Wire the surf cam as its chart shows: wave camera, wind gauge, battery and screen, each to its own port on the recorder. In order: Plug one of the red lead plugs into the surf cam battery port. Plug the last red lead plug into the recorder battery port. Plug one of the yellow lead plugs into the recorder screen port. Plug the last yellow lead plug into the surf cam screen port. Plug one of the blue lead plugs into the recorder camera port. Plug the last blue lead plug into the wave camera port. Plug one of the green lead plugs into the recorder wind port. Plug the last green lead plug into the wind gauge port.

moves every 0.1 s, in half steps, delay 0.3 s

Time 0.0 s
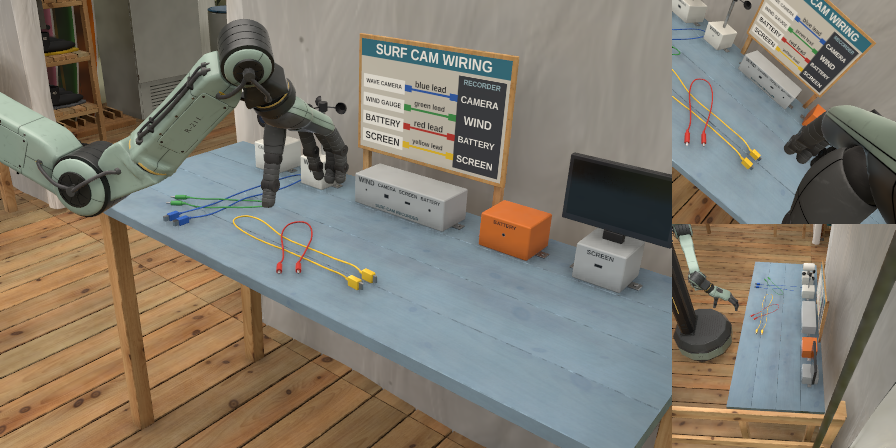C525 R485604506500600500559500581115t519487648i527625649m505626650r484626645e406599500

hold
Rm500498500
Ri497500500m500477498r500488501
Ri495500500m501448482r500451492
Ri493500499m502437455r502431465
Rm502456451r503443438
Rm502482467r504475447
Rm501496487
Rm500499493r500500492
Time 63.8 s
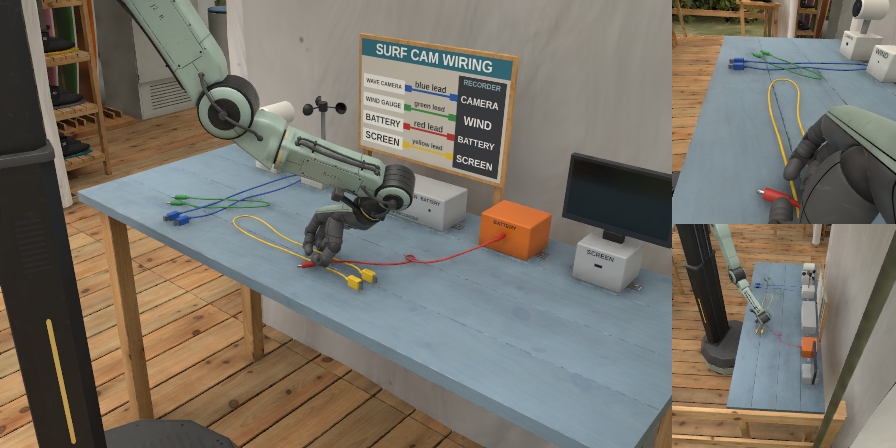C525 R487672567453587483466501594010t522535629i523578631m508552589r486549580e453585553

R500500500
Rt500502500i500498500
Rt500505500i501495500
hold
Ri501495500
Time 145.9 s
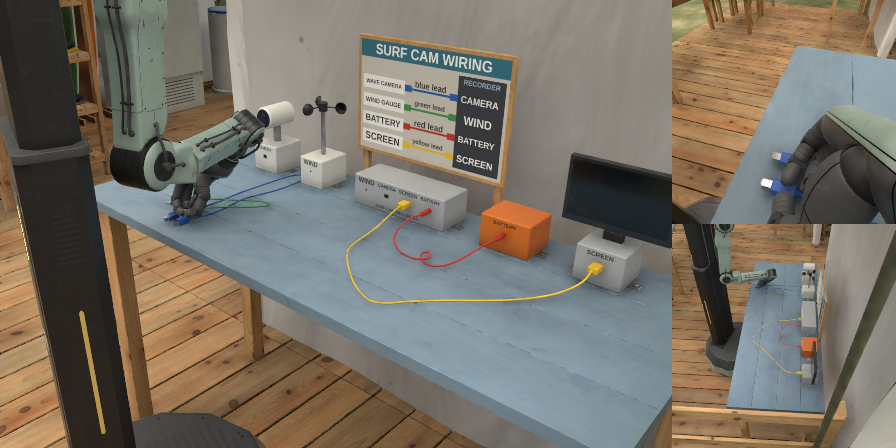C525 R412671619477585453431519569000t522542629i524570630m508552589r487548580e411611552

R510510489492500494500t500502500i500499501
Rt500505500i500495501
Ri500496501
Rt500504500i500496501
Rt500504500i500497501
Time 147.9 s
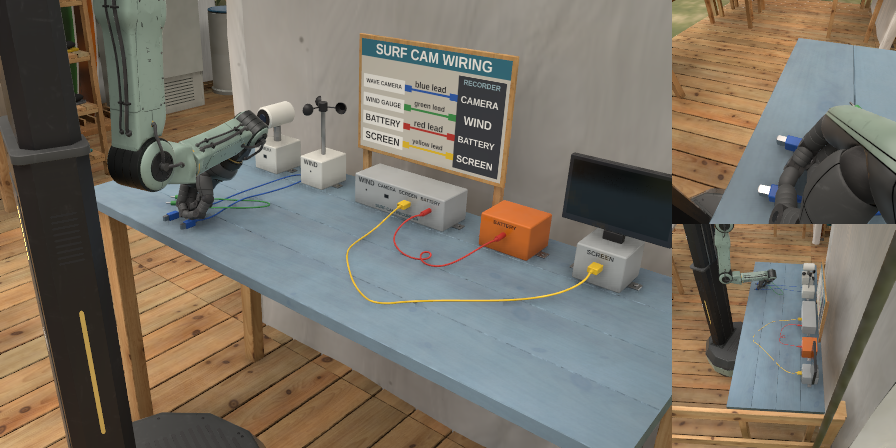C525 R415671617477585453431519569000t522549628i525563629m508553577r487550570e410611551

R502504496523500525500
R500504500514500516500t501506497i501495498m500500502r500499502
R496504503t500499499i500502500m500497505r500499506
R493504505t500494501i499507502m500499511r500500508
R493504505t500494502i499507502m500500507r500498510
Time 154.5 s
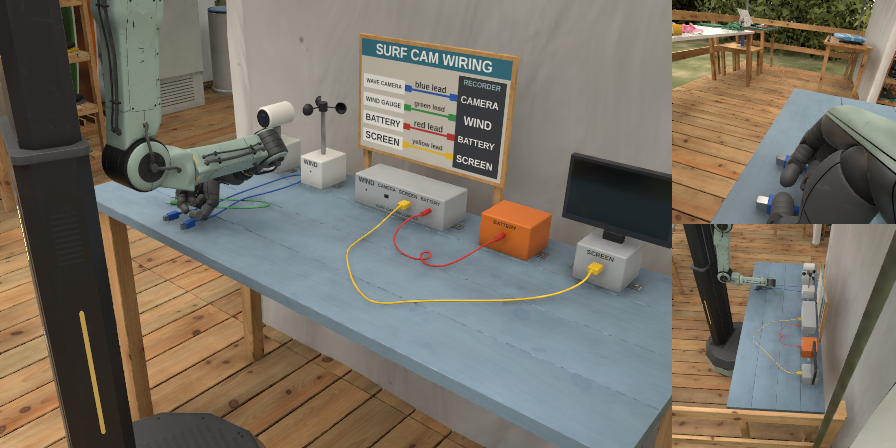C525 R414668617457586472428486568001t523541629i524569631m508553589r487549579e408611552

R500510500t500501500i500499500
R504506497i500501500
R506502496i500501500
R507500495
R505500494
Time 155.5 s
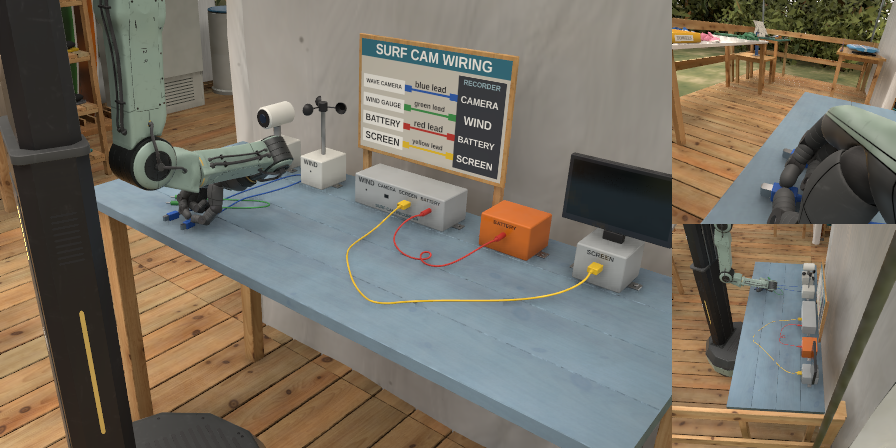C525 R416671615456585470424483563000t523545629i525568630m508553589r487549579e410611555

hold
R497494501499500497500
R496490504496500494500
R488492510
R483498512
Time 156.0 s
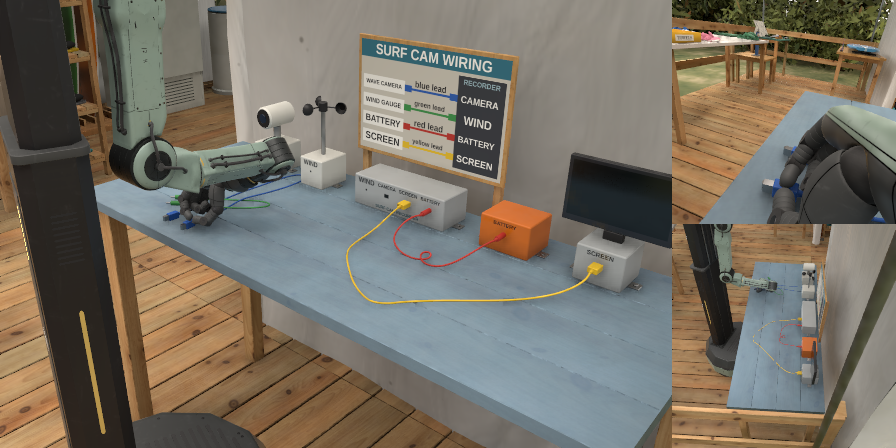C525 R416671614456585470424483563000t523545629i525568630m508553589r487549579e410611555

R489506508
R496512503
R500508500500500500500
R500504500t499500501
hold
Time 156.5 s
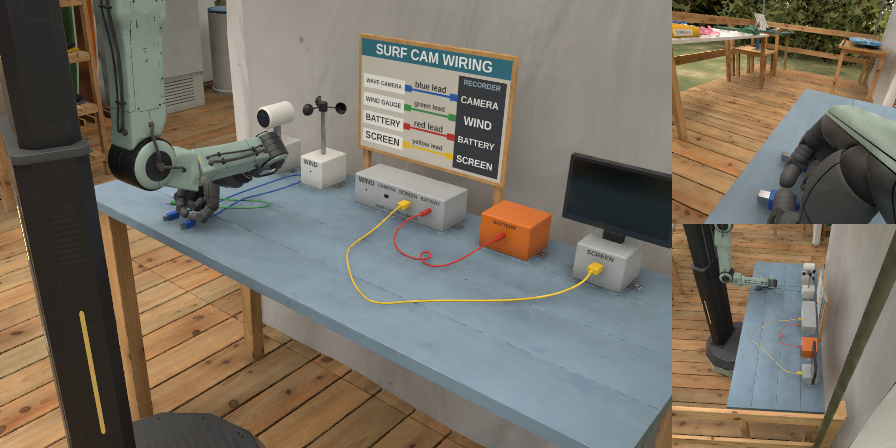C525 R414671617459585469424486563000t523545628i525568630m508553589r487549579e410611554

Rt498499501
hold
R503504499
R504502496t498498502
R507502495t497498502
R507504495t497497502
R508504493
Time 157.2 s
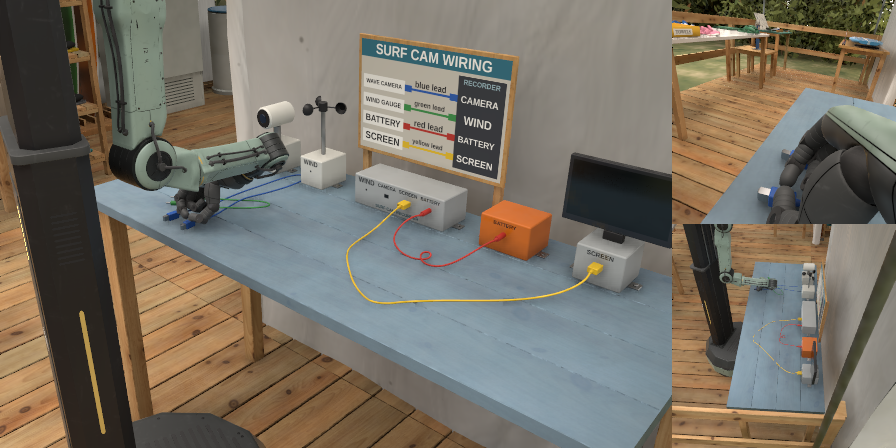C525 R414671616459586469424486563000t523546628i525568630m508553589r487549579e410611554

R508504493t498497503
Rt498497503
Rt501500500
hold
hold
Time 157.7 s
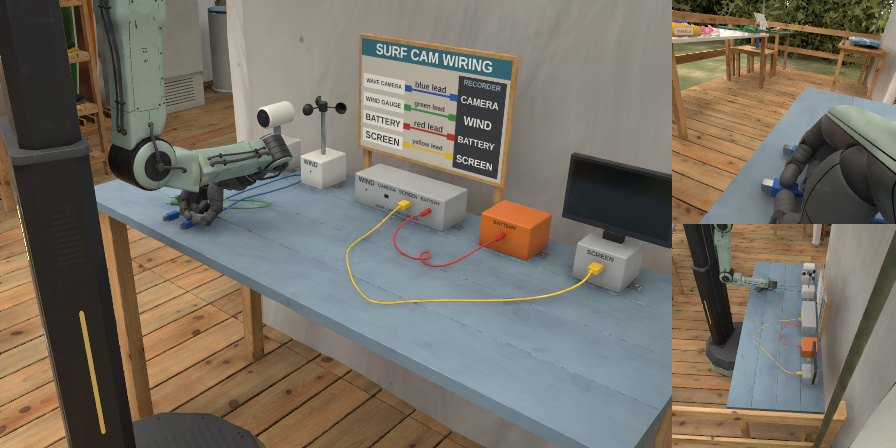C525 R416672615459586469424486563000t520544630i525567630m508553589r487549579e410611555

R496494504496498494500t501498499i499504501
R491486509491496487500
R488490510484498479500
R487498509479500474500
R486502511478500473500
R488506512481500475500
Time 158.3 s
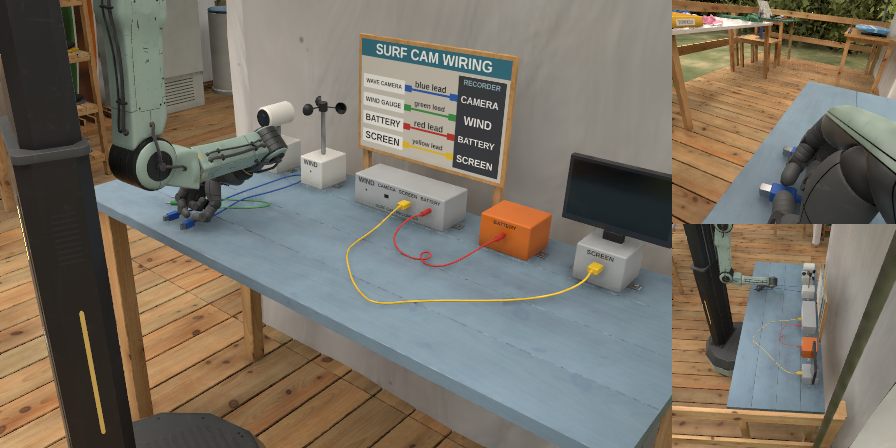C525 R415670616466587464422495562000t522542629i524571631m508553589r487549579e410611554

R492510507489500486500i500499500
R499512502
R504508497
R504506496i500500499
R507504495500500500500
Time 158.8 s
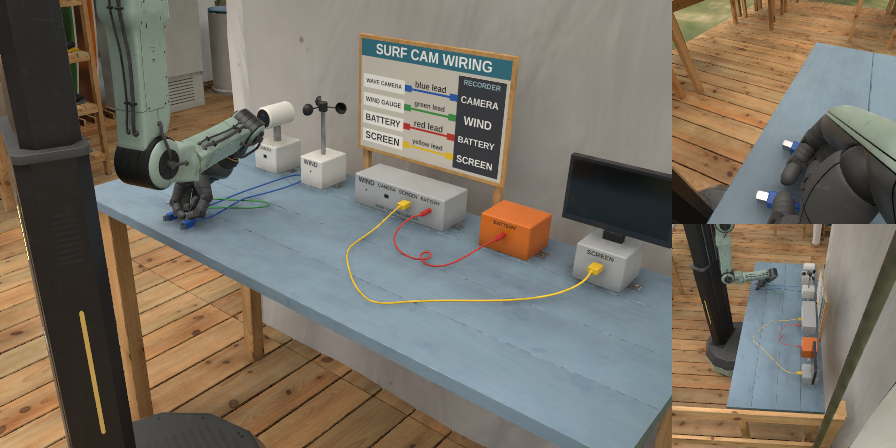C525 R413672617483585449423521560001t523542628i524571631m508553589r487549579e412611554

R507504495t498498502
R508504493
R508502493t497496503
R508502493
R507502495t497496503
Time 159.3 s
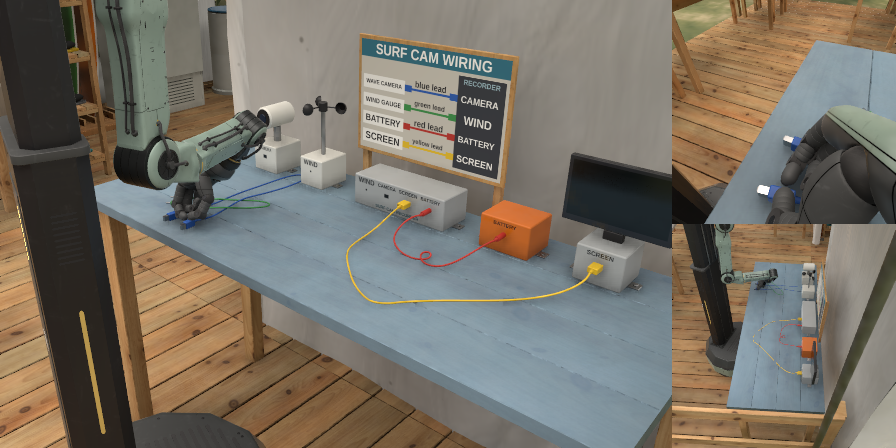C525 R414672617483585449423521561000t524545627i524571630m508553589r487549579e412611554

hold
R501500498t500500501
Rt501502499i500500501
hold
hold
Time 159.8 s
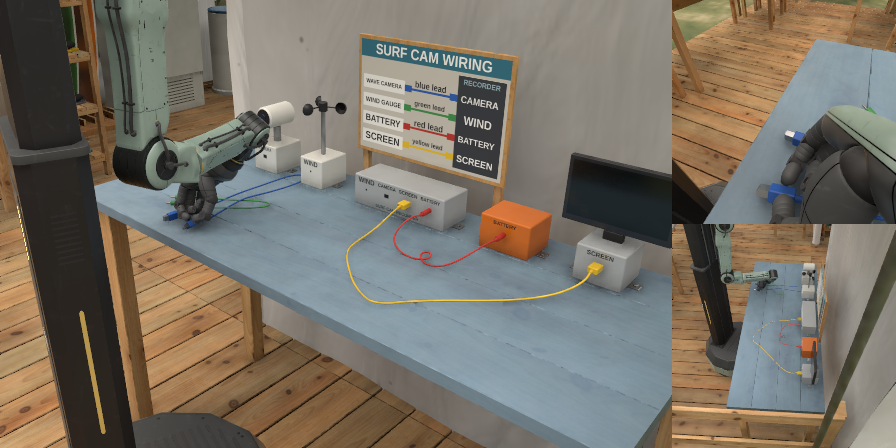C525 R416672615483585450423521561003t521540630i524570630m508553589r487549579e412611554

R503500499510500512500t501501499i500499500
R504500496520500523500t501504498i500497499
R505498494522500529500t501508496i501494497m500500497r500500497
R507498495521500526500t501507497m500500496
R508500497513500515500t500502499i500498499m500500496r500500496
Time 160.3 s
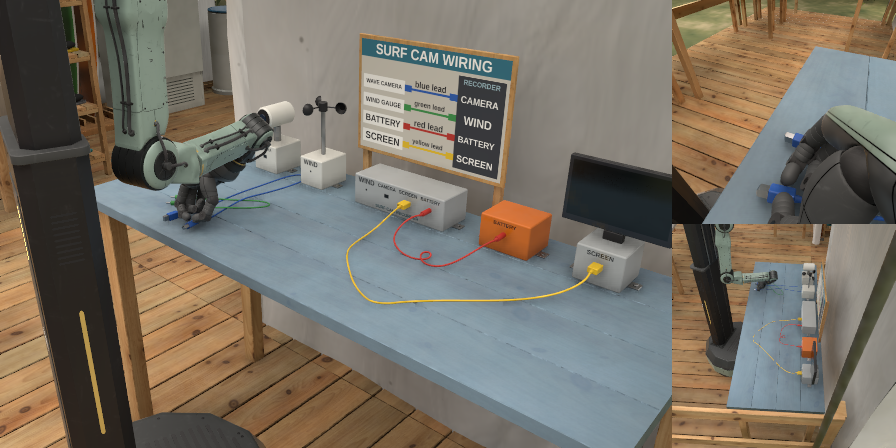C525 R416672615478586454422513562001t522541629i524570631m508553589r487549579e412611554

R508502497504500506500t500500501i500500501m500500497r500501497
R506504496t500500501
R507504495498500499500t500502500i500499500m500500498r500500498
R507504495496500496500i500499500m500500497r500500497
R504504497494500490500t500501500
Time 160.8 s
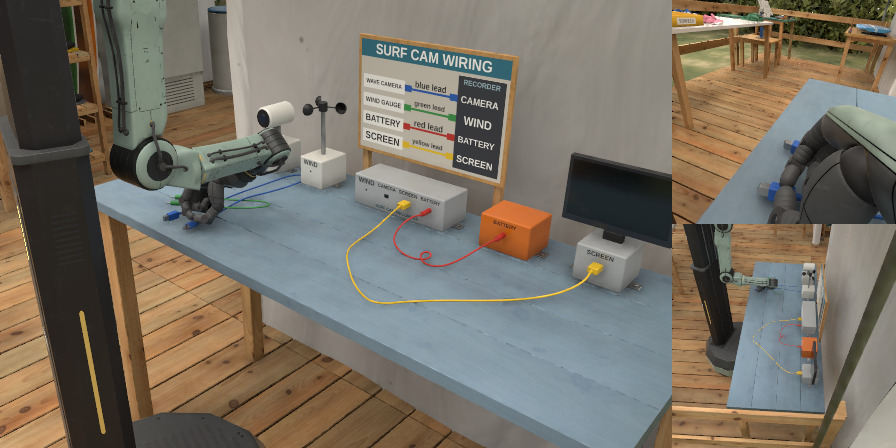C525 R418672615464586465422492562000t523546627i525566629m508553584r487549574e410611555

R499502502482500478500t500497501i500502501m499500506r500499507
R496500503474500467500r500499507
R496500503483500476500i499503502m500500506r500499506
Ri499504503r500500502
Rm500500502
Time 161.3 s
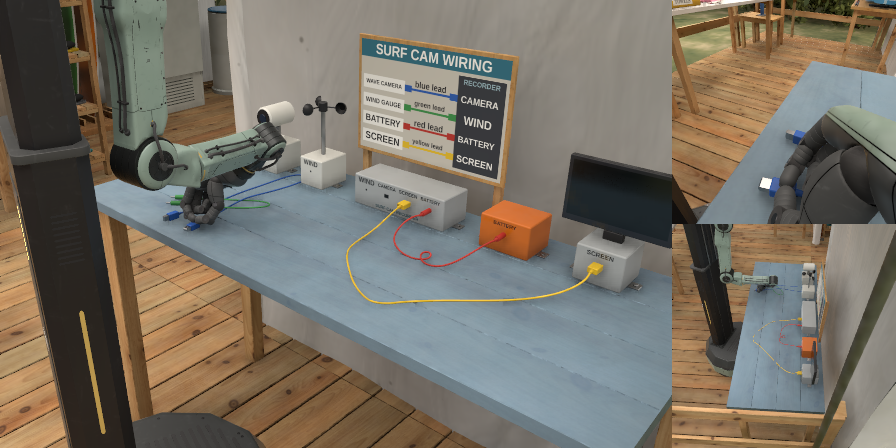C525 R419672614474586456422509562000t523546628i525565629m508553585r487548576e411611554

Ri499505503
hold
Ri498505503
Ri498505504
hold
R498504499496500498500t500503500i500500502
R495504502491500491500t499505500i500497501
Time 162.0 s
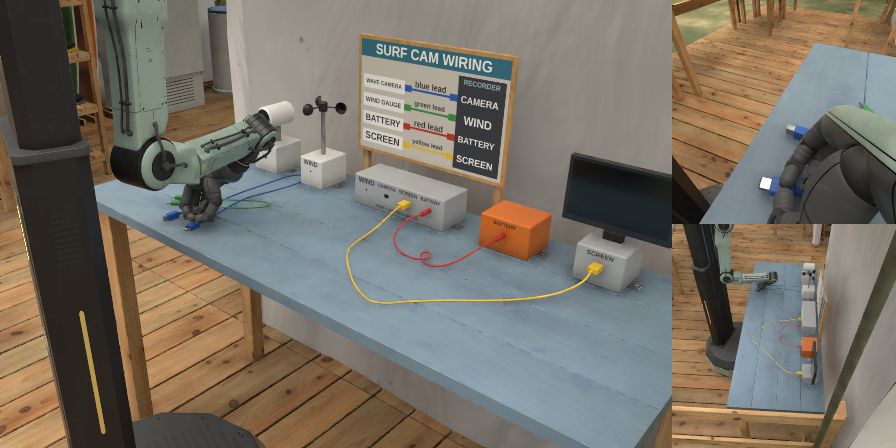C525 R419672614481586452423517562000t523545628i525566629m508553590r487548580e411611554

R492504503i500496501
R493504501505500507500t500500499i500500501
R498504499516500521500t501502499i500499500m500500498r500500498
R501504498522500529500t501506497i501496498m500500496r500500497
R502504496523500529500t501511495i501492496r500500496
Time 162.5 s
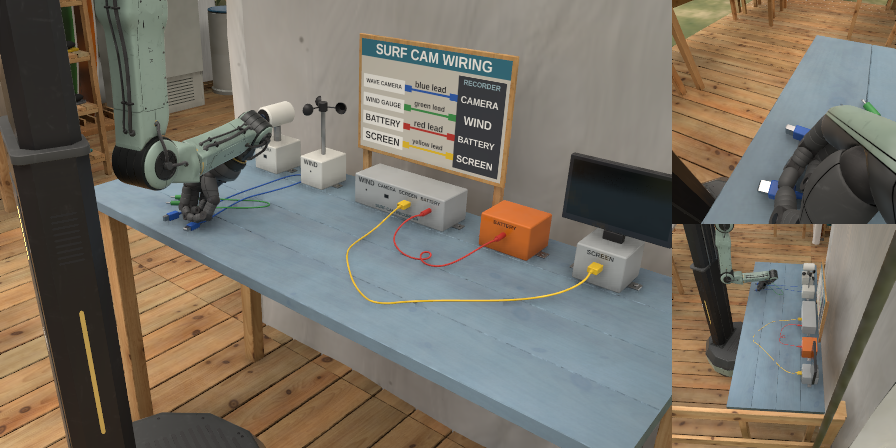C525 R418672614483585450423521561000t522547629i525563630m508553590r487548580e412611554

R504504497523500529500t502511495i502491495m500500496r500500496
R501504498519500525500t501510495i501493495r500500498
R495504502t500504498i500498498m500500501r500500501
R491504504t500497500i499505501r500500504
R491504504t500494501i499508502m500500503r500500505
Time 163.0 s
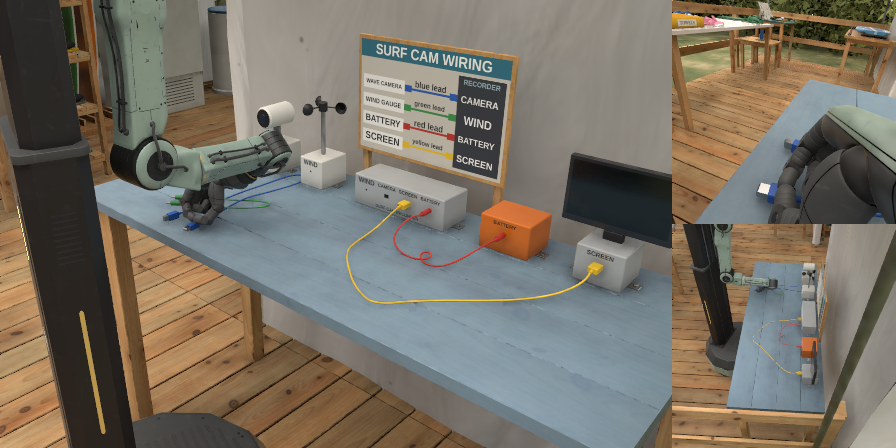C525 R418672615461586467422488562000t523549628i526562630m508553584r487548575e411611555

R493504505496500496500t499493501m500500503
R493504505487500482500t499494502
R494506504479500474500t498495503m500500502
R495506502478500473500t498495503
R497508501479500474500
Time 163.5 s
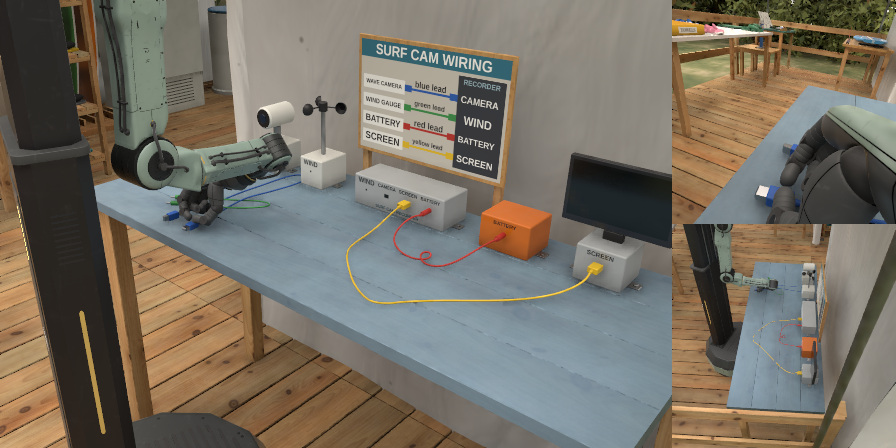C525 R416672616462586466422490562000t524545627i524570631m508553588r487548580e411611555

R497508501481500475500t498496503
R497506501485502481500t497496504
R498506499494502490500
R501506498499500497500
hold
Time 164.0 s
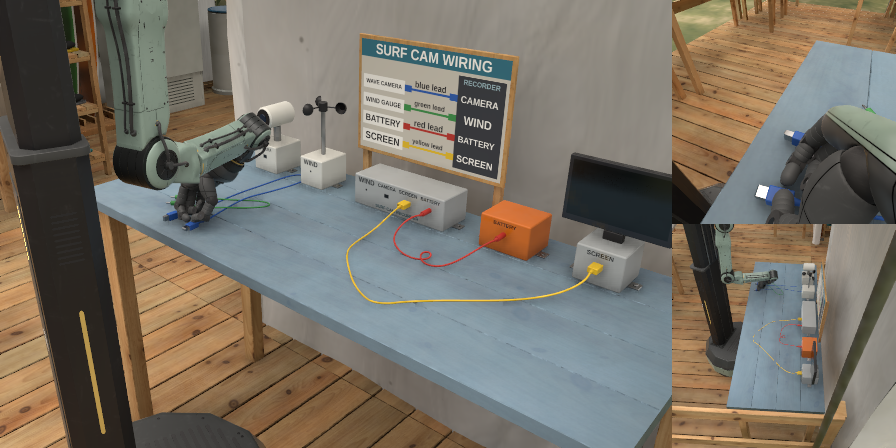C525 R416673616484585449423522560000t523542627i524570631m508553589r487548580e412611554

Rt497497504
R502506496501500503500t496492504i499503500
R503508495
R505510494504500506500t496491503
R511510496508500511500t496487504i500504500
R512512499511500514500t496487504
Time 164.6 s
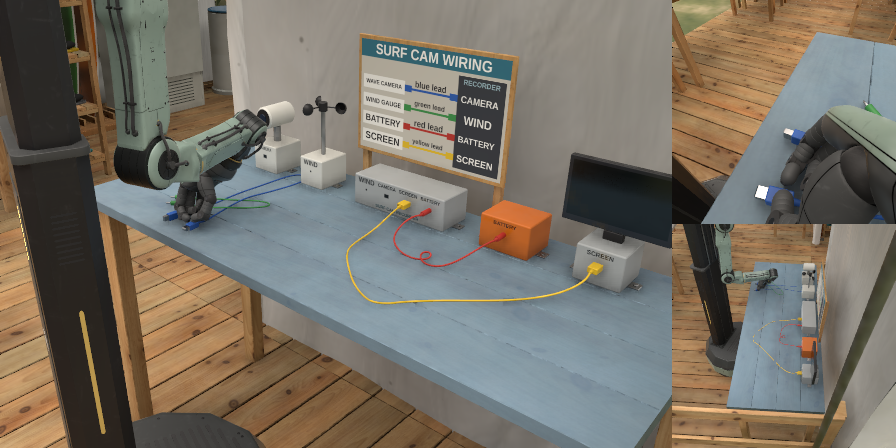C525 R416672616485584448424524560000t523543628i524571631m508553589r487548580e412611554

R507514499513500518500t495489504
R503510499513500518500t500501499
R501506498513500515500t502506497
R501504498510500512500t502507497
Rt502505498
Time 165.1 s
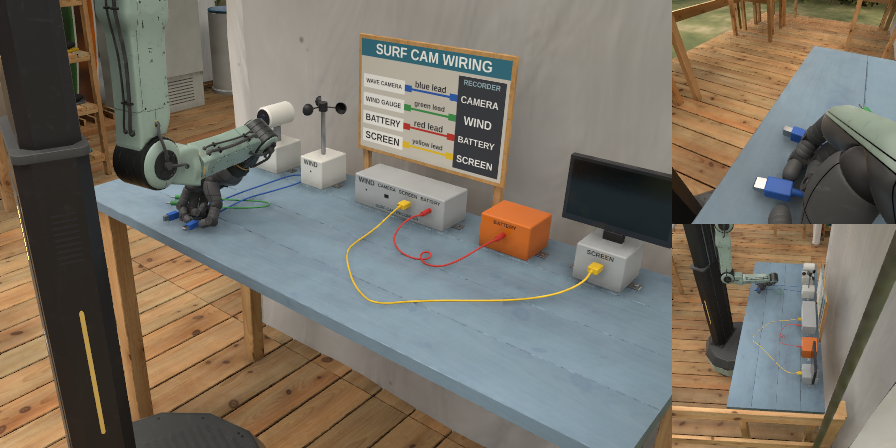C525 R417674616477586455422511562017t519529632i524576631m508553589r487548580e412611555

Rt501504498
Rt501501500
Rt500500501i500496500
Rt499502501i500494499
Rt499503500
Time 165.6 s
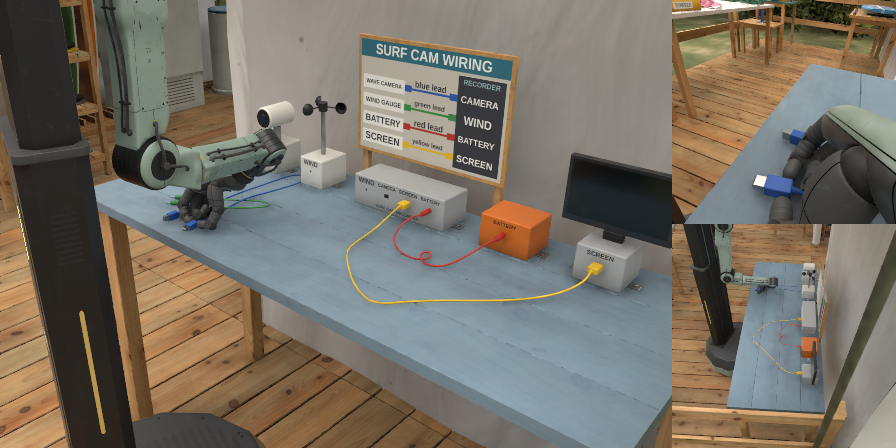C525 R417675616469587461422500562009t522537628i524577631m508553589r487548580e411611555

Rt500504500i501495500
Rt500500499i500498499
Rt501504498i501495497m500500497r500500497
Rt501508496i501491495m500500496r500500496
Rt502510495i502491495m500500496
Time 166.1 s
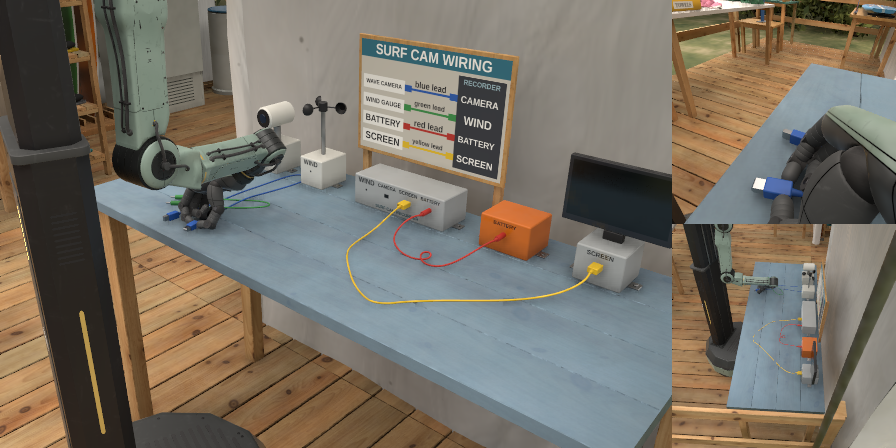C525 R417675616469587461422500562005t522539629i524572631m508553589r487548580e411611555

Rt501511496i502490495m500500496r500500497
Rm500500496r500500497
Rm500500496r500500497
Rt501510496i502489495m500500496r500501497
Rm500500496r500501497
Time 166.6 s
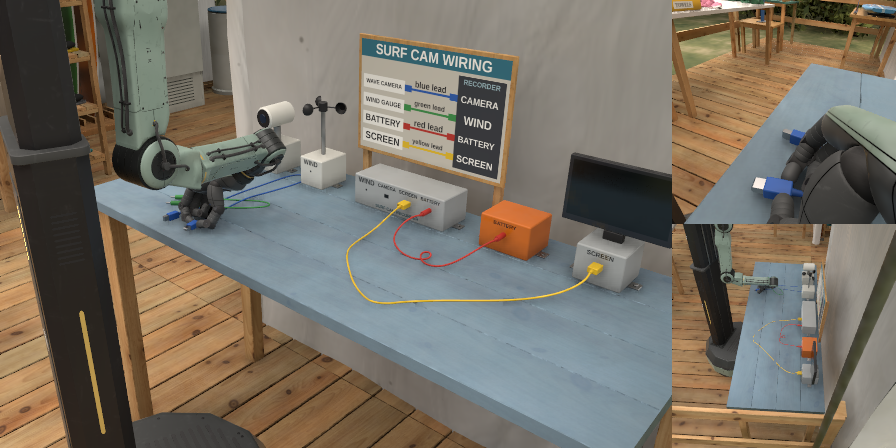C525 R417675616469587461422500562003t523539628i524570630m508553584r487548575e411611555

R500496500
R500486500m500501497r500501497
R503474499500502500500
R508462502500506500500
R520460505498516499500r500502499
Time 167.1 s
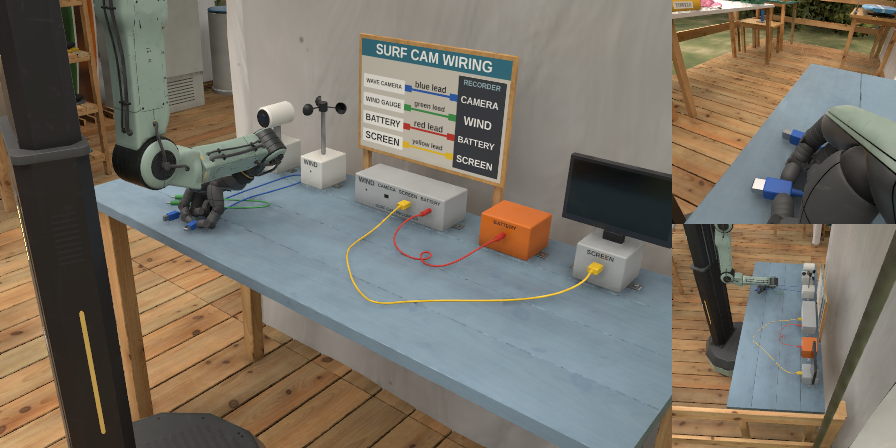C525 R417675616469587461422500562003t522539628i525570631m508553578r487549571e411611555

R538464508497528496500
R553472511498538495500
R561480512498544495500
R564484511496548494500
R567488509495548493500
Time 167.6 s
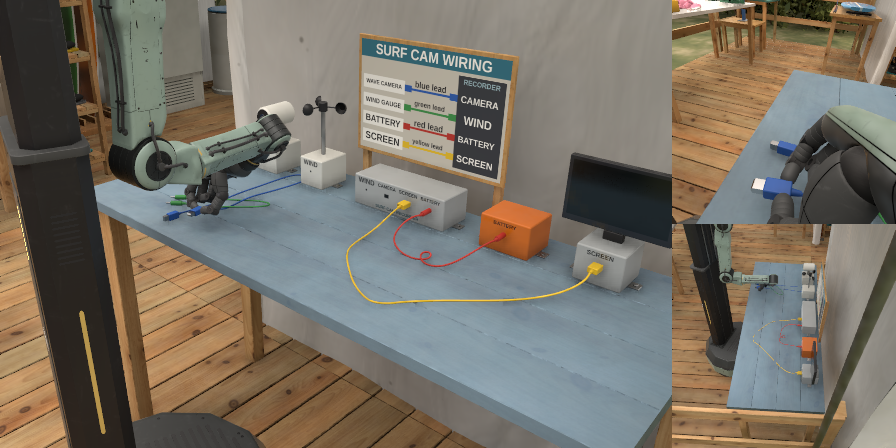C525 R422665617466587465430502572004t522539628i525570631m508554576r487552568e410611554

R567490504494548495500
R568492503495550497500
R567496500496550498500
R569500496496548498500
R568502494496548500500
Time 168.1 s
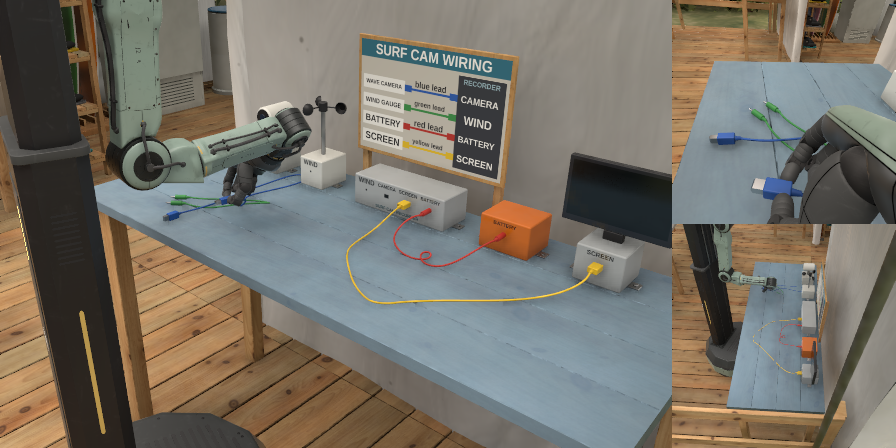C525 R440661620457588479469507595004t522539628i525570631m508554576r487552568e408611556

R568504494495550502500
R569504492496550500500
R569504492497550501500
R566506493497550501500
R565506494496550500500
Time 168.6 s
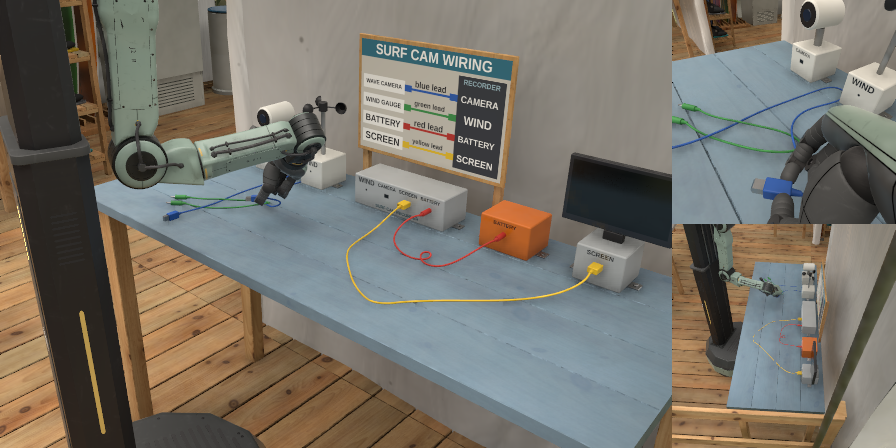C525 R458660620450587498516511598004t522539628i525570631m508554576r487552568e407611558

R564504496496550500500
R563500500496550498500
R562500502495550497500
R561498503494550499500
R557496506494548499500
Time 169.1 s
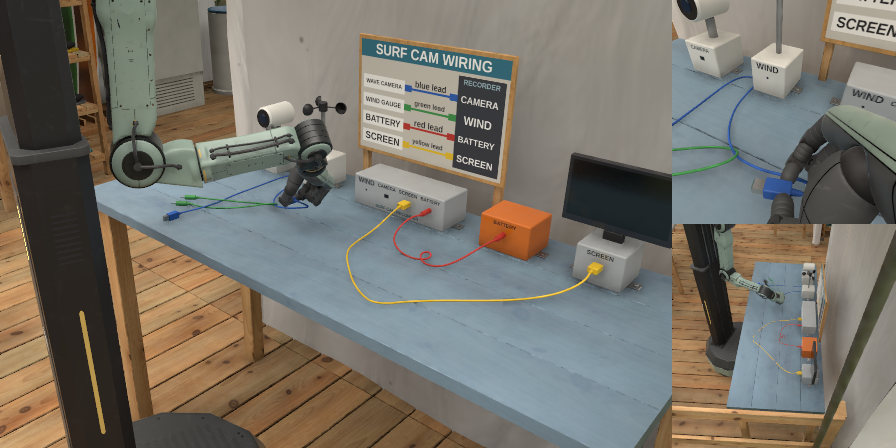C525 R477661619453586520559514579004t522539628i525570631m508554576r487552568e406611559

R554496509495550497500
R549496509496550498500
R545496509497550496500
R543498508497550496500
R539500506497550496500
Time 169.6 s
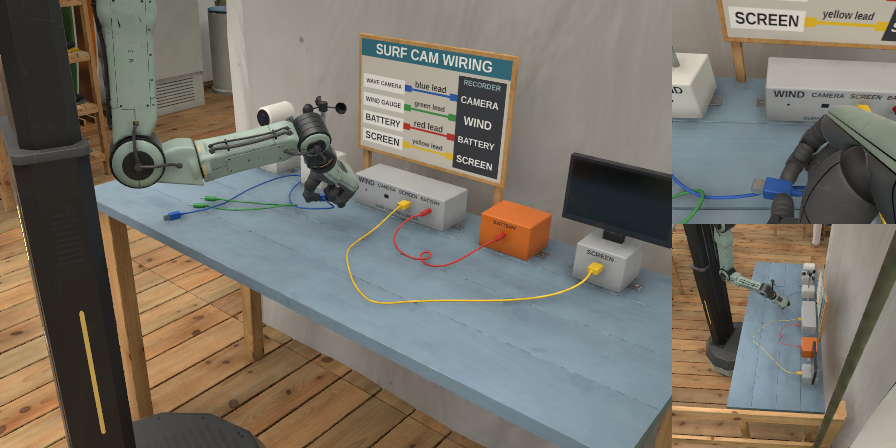C525 R494661621466587535589518543004t522539628i525570631m508554576r487552568e406611558

R536500504498550495500
R530500504499550493500
R524502501499548493500
R521506497500548491500
R520508496501546489500
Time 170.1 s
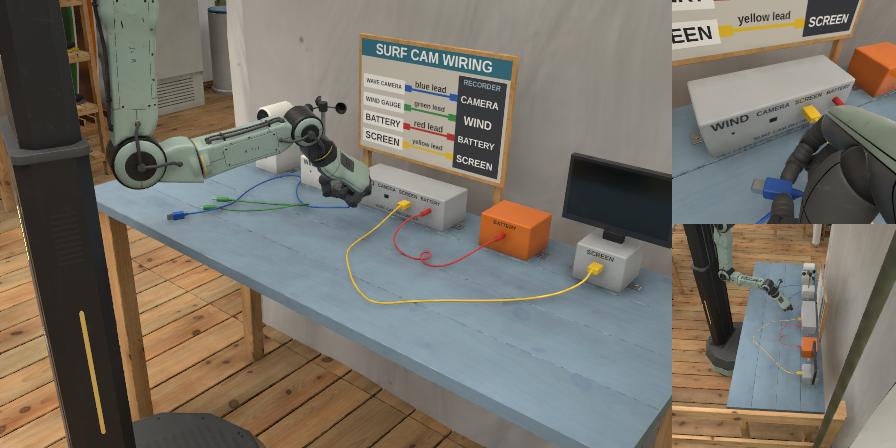C525 R506660623487588545599516497004t522539628i525570631m508554576r487552568e406611557

R516508495501546489500
R514508494499546488500
R514510494497546487500
R517512497496544489500
R522514509498534490500
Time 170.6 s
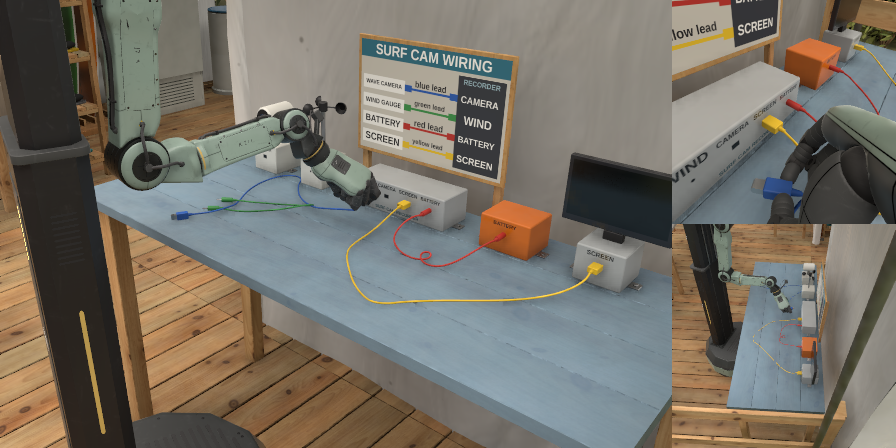C525 R513661622515588545588509454004t522539628i525570631m508554576r487552568e408611555

R527514518499522493500
R530512526499512497500
R526508529
R519504521
R510502512
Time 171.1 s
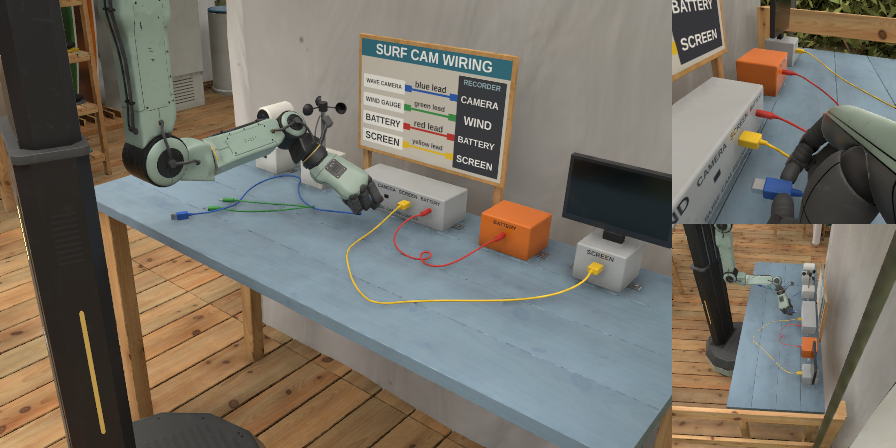C525 R520665623538586534567500426004t522539628i525570631m508554576r487552568e416611561

R504500504
hold
hold
R504500504501502498500
R507500508504504497500
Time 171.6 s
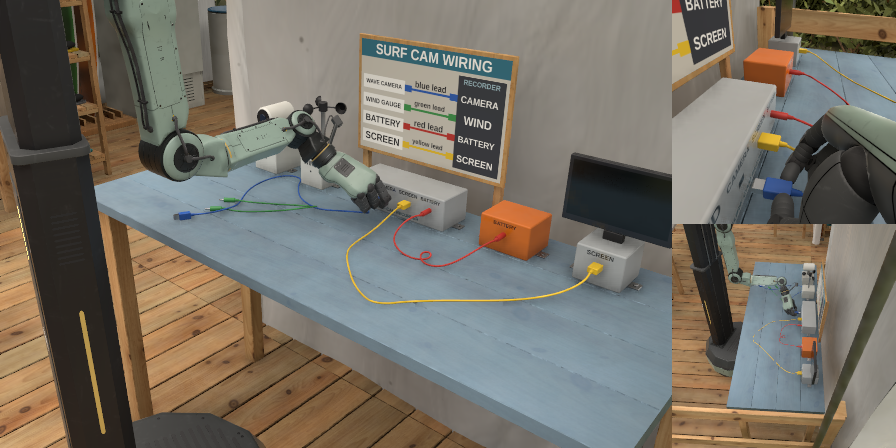C525 R524666627538586533566500425004t522539628i525570631m508554576r487552568e421611566

R509500509
R507500508501502498500
R506500505
R506500505t502510496i502489493
R505498507
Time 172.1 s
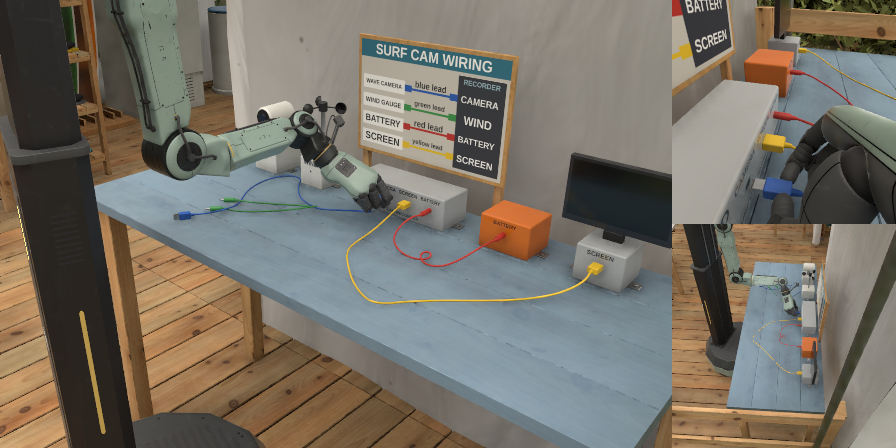C525 R526666629540585534565500424004t522539628i525570631m508554576r487552568e422611568

R505498507
hold
R503498504
hold
hold
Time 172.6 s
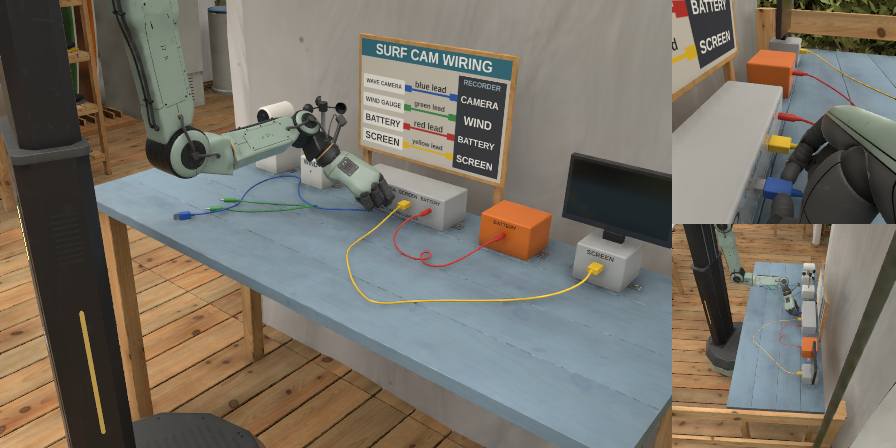C525 R527666630541585534564500423004t522539628i525570630m508554576r487552568e424611569

R504498506t503514494i503485492
R504498509t503515493i503484491
R507498513t503516493i502483490
R506498514t502516493
R506498514
R509498513
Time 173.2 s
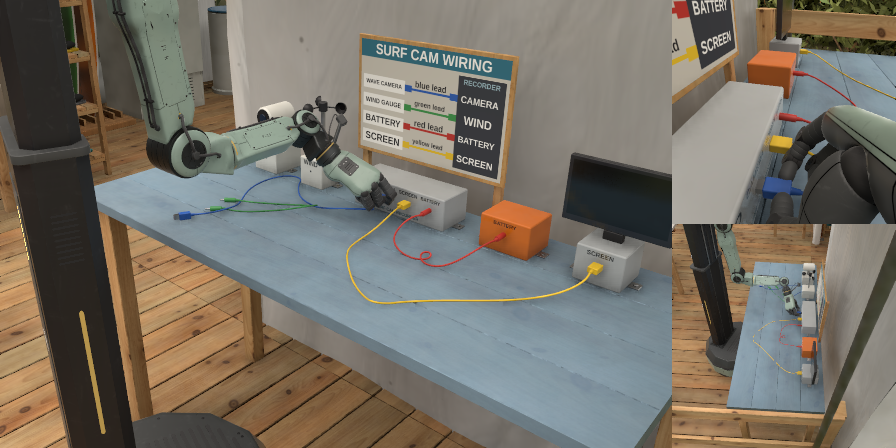C525 R528666631541585533564500423003t523540628i528570631m508554576r487552568e424611570

R510498516
R511498519
hold
hold
hold
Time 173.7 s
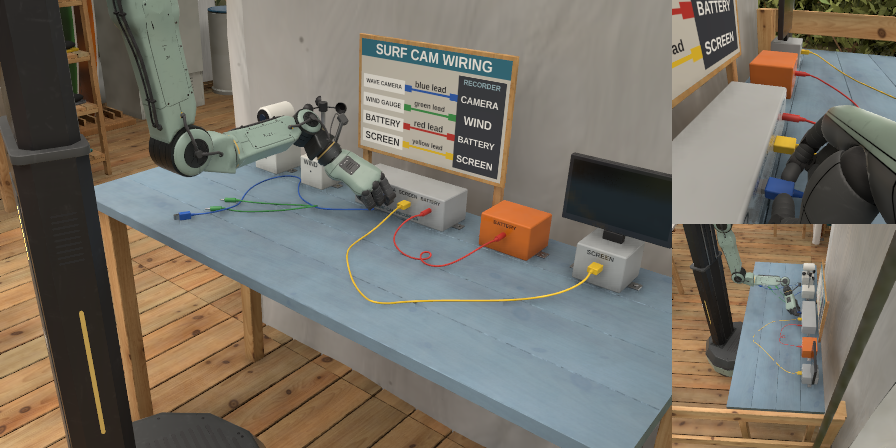C525 R528666632541585533564499423003t521540628i524570631m508554576r487552568e425611571

R512498512
R514498512
R512498512
R509500513
R510498512
R511498510
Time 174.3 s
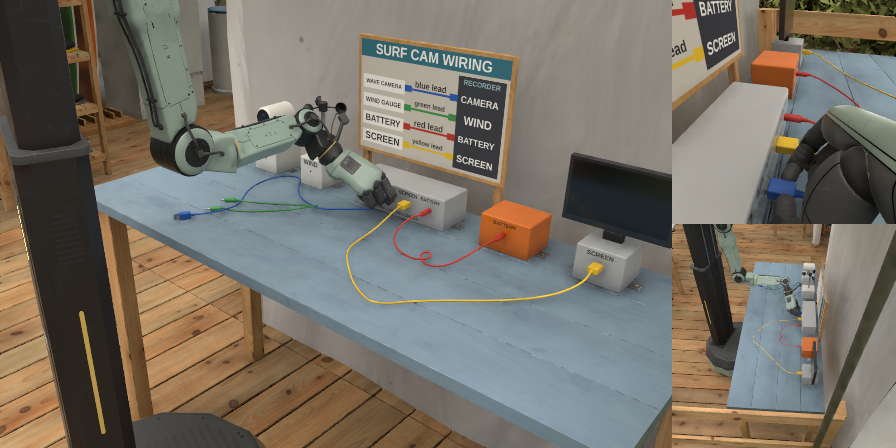C525 R529666633541585534564500423003t520540628i524571631m508554576r487552568e426610572

hold
R510498512
Rt507516494
hold
hold
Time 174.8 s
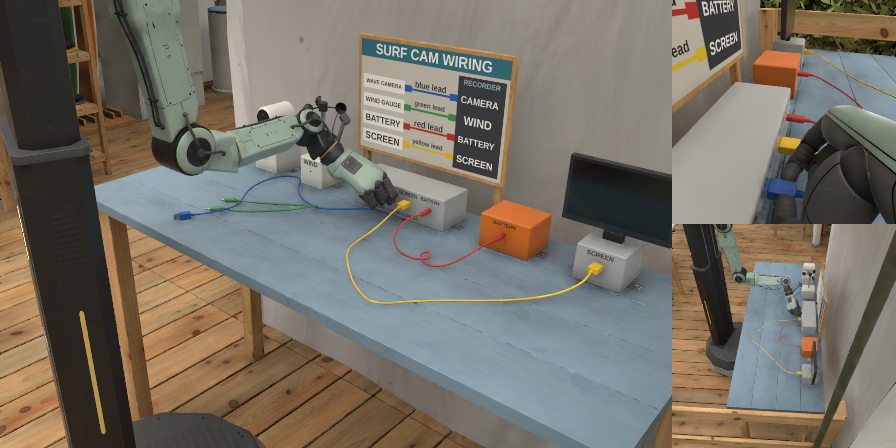C525 R530666633541585534564500423003t520540628i524571631m508554576r487552568e426610572

R504498506
R500500500
R499500497
R497500496
hold
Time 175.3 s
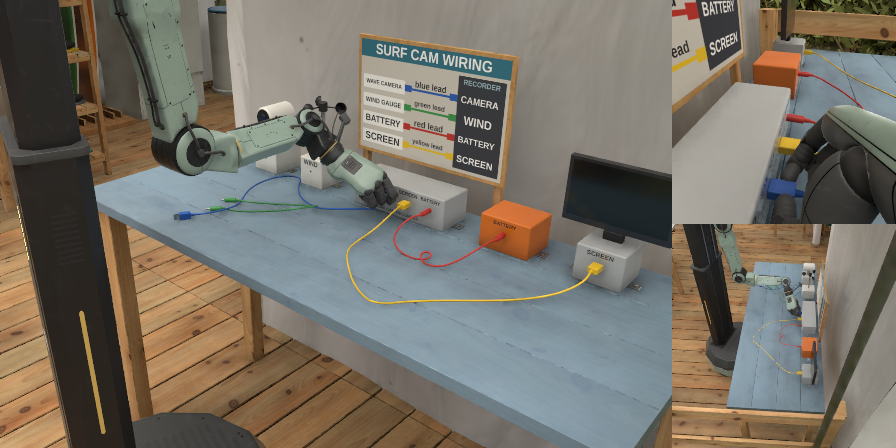C525 R529666633541585534564500423003t520540628i524571631m508554576r487552568e426610572

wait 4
R499500497
hold
hold
Rt504513495i502487493
Rt502504499i501495498
